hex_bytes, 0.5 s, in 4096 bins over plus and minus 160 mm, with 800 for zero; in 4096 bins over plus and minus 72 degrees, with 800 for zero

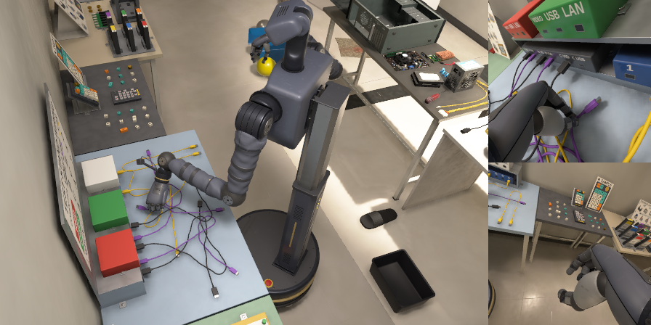R 129 1129 1697, -1 98 -20, -100 0 7, 16, tips 15 25 125, 15 69 126, 7 43 74, -10 40 66, -22 39 60. L -308 1408 1009, -16 99 0, 18 2 98, 0, tips 16 -41 125, 17 -51 125, 6 -45 63, -10 -43 56, -22 -42 51. Base. Camera 1423, 4 74 67, 100 -5 0

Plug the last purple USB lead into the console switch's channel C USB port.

800800800800800800D6A8008008008008008008008008008008008008008008008327EF7A680180D801D727ED9AC8477C863E85F80080E8737F981F87D806817855800800800
